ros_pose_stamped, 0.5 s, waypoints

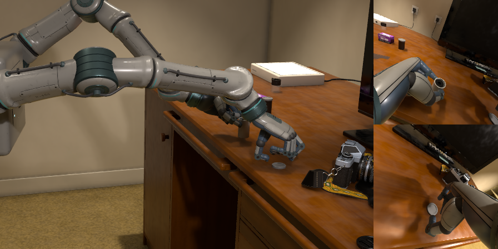R 780 -176 13, 5 0 -100, 98 -20 4, 24, tips 16 18 106, 16 78 106, 6 36 87, -9 31 78, -18 32 70. L 726 32 56, 60 -60 -53, -71 -71 -1, 9, tips 15 -25 122, 16 -66 123, 7 -33 74, -8 -29 67, -17 -31 59. Camera 414 -1581 525, 9 95 -28, 100 -9 3
right_pose: {position: {x: 0.7799, y: -0.1757, z: 0.0126}, orientation: {x: 0.774, y: 0.633, z: 0.018, w: 0.014}}
right_gripper: {position: 0.0243}
right_thumb: {thumb_x: 0.0158, thumb_y: 0.0180, thumb_z: 0.1065}
right_index: {index_x: 0.0165, index_y: 0.0782, index_z: 0.1056}
right_middle: {middle_x: 0.0062, middle_y: 0.0363, middle_z: 0.0867}
right_ring: {ring_x: -0.0090, ring_y: 0.0313, ring_z: 0.0783}
right_little: {little_x: -0.0183, little_y: 0.0320, little_z: 0.0700}
left_pose: {position: {x: 0.7259, y: 0.0323, z: 0.0556}, orientation: {x: 0.807, y: -0.337, z: 0.449, w: 0.184}}
left_gripper: {position: 0.0094}
left_thumb: {thumb_x: 0.0151, thumb_y: -0.0247, thumb_z: 0.1219}
left_index: {index_x: 0.0156, index_y: -0.0656, index_z: 0.1227}
left_middle: {middle_x: 0.0068, middle_y: -0.0327, middle_z: 0.0737}
left_ring: {ring_x: -0.0081, ring_y: -0.0287, ring_z: 0.0672}
left_little: {little_x: -0.0169, little_y: -0.0311, little_z: 0.0589}

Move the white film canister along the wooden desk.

right_pose: {position: {x: 0.7801, y: -0.1757, z: 0.0023}, orientation: {x: 0.772, y: 0.635, z: 0.019, w: 0.017}}
right_thumb: {thumb_x: 0.0159, thumb_y: 0.0177, thumb_z: 0.1065}
right_index: {index_x: 0.0164, index_y: 0.0777, index_z: 0.1057}
right_middle: {middle_x: 0.0062, middle_y: 0.0364, middle_z: 0.0869}
right_ring: {ring_x: -0.0092, ring_y: 0.0314, ring_z: 0.0784}
right_little: {little_x: -0.0178, little_y: 0.0329, little_z: 0.0701}
left_pose: {position: {x: 0.7206, y: 0.0260, z: 0.0410}, orientation: {x: 0.806, y: -0.338, z: 0.448, w: 0.187}}
left_gripper: {position: 0.0000}
left_thumb: {thumb_x: 0.0162, thumb_y: -0.0331, thumb_z: 0.1199}
left_index: {index_x: 0.0164, index_y: -0.0586, index_z: 0.1219}
left_middle: {middle_x: 0.0067, middle_y: -0.0326, middle_z: 0.0735}
left_ring: {ring_x: -0.0082, ring_y: -0.0287, ring_z: 0.0658}
left_little: {little_x: -0.0156, little_y: -0.0309, little_z: 0.0601}
